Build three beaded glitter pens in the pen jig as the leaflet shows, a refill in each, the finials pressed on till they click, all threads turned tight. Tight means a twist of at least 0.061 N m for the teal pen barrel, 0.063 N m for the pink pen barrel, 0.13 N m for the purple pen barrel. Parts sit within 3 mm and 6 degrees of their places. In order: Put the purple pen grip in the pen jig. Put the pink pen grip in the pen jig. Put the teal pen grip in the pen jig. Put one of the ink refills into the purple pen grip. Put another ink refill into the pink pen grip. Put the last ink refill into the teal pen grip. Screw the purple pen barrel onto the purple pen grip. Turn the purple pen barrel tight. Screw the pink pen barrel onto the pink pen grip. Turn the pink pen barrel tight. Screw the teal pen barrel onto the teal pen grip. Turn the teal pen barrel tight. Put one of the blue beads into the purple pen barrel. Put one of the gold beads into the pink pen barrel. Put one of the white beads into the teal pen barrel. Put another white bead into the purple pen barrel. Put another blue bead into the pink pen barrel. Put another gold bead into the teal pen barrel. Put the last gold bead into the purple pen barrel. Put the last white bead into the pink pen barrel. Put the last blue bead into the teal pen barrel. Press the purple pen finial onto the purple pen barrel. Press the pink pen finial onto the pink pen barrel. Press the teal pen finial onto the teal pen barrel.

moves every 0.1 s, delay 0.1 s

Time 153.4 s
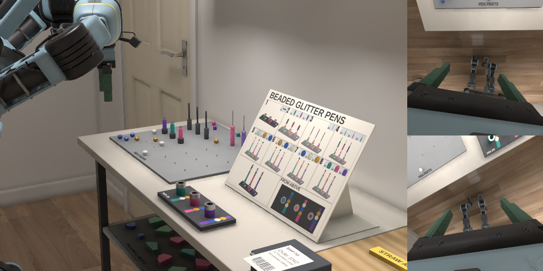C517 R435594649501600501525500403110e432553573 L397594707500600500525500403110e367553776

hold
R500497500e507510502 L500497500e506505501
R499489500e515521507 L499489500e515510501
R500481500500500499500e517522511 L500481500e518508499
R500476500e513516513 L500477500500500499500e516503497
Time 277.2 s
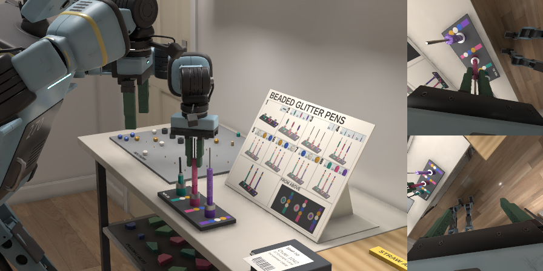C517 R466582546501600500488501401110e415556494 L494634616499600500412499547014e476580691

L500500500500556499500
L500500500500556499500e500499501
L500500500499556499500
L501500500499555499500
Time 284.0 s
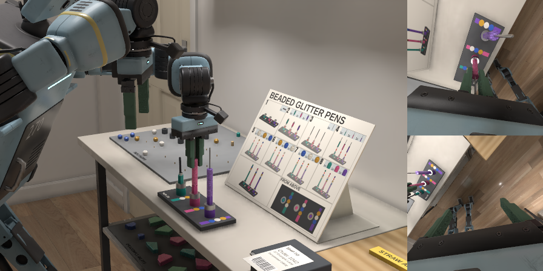C517 R466582546501600500488501401110e415556494 L494634616500600500409500459014e476581691

L500500500500555500500
L501500500500555500500
L500501500500556499500e500498500
L500501500500556499500
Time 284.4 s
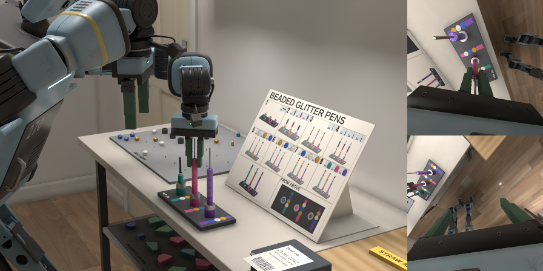C517 R466582546501600500488501401110e415556494 L494634616499600500407499538014e476580691

L500500500500555499500
L501500500500555499500
L501500500500556499500e500498500
L501500500500556500500
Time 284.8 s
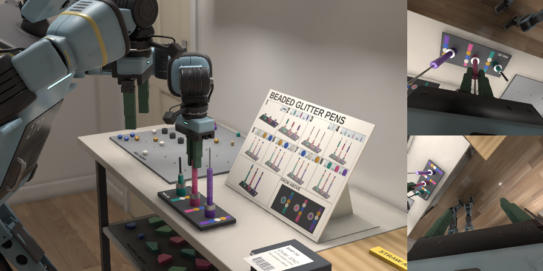C517 R466582546501600500488501401110e415556494 L494634616500600500464500593014e476580691

L500500500500555500500
L500500500500555499500e500499501
L500500500499556499500
L500500500500556500500
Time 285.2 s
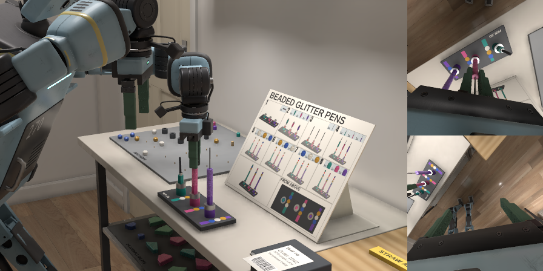C517 R466582546501600500488501401110e415556494 L494634616500600500544500590014e476580691

L500500500500555500500e500498500
L500500500500552500500
L500500500500533500500
L500500500500512500500
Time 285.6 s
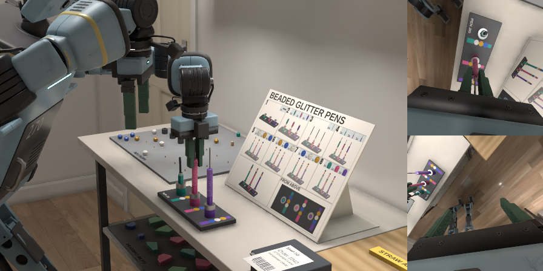C517 R466582546501600501488501401110e415556494 L494634616500600500591500542014e476580691

hold
hold
L500500500500500500511
hold
hold
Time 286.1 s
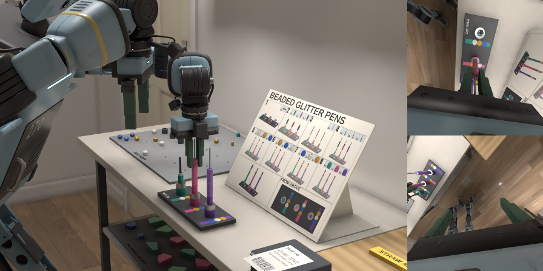C517 R466582546501600500488501401110e415556494 L494634616500600500592500540023e476580691

hold
L500500500500496500500
L500500500500477500500
L500500500500457500500e500499500
